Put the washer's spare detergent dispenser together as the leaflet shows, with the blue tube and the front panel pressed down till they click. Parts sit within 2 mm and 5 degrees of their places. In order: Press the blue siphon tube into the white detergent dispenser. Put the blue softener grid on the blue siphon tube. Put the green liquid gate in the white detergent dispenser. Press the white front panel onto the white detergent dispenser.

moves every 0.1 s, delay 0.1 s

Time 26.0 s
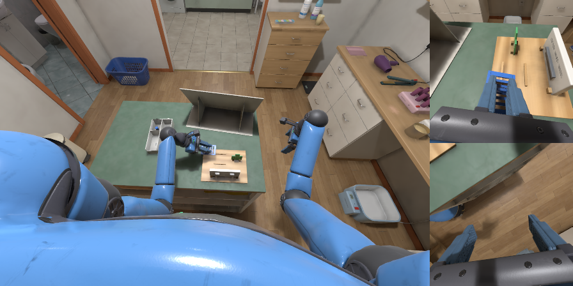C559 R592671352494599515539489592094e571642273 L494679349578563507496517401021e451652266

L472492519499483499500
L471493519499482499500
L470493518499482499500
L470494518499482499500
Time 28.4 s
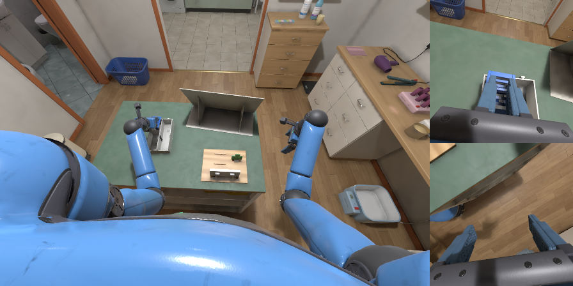C559 R592671352494599515539489592094e571642273 L414673394501564577600500499021e443650276

L499503500
hold
hold
hold
L500502500502500504500
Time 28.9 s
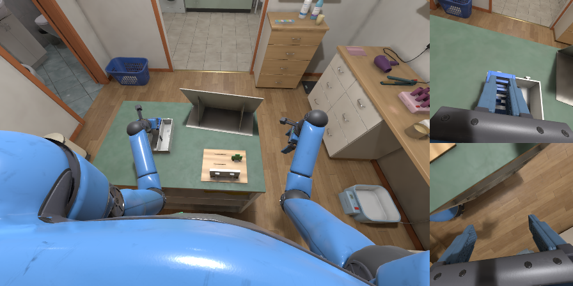C559 R592671352494599515539489592094e571642273 L413676395497564577600500503021e443650276

L500503500505501507500
L501504499505501507500
L501505499
L501504499
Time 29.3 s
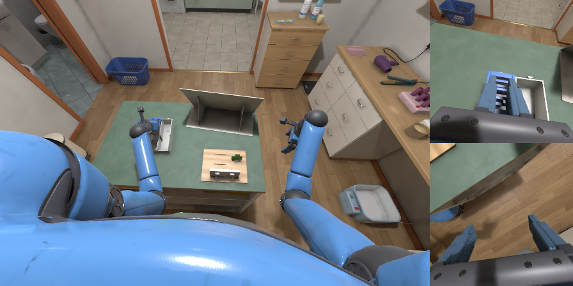C559 R592671352494599515539489592094e571642273 L413677395493560580600508503021e444651273

L502502499
L502502499499500499500
L501504499497500496500
L499505500495500494500
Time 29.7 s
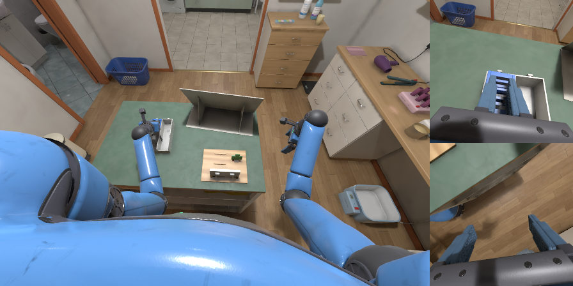C559 R592671352494599515539489592094e571642273 L414679394493560580600508503021e445651273

L498505500495500494500
L499505500497500496500
L500504500
L500502500
